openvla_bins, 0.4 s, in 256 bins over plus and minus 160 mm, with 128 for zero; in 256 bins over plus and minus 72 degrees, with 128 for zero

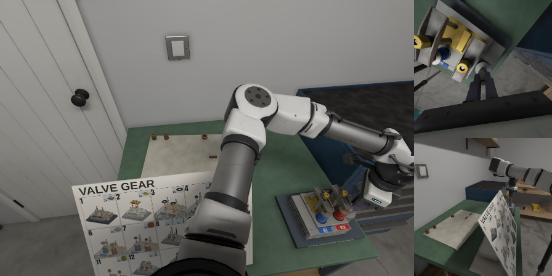R 438 194 581, 0 71 70, 58 -57 58, 11. Base. Camera 657, 0 -71 -70

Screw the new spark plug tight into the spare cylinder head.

128 131 130 128 128 128 0 128 128 128
